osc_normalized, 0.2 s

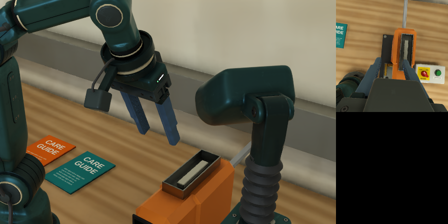R 144 -174 289, 40 -1 -92, 0 -100 1, 48. Camera -325 -512 623, 73 50 -46, 57 -82 2

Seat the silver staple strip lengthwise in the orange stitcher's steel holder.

[-0.003, 0.001, -0.001, 0.008, -0.002, -0.004, -0.19]
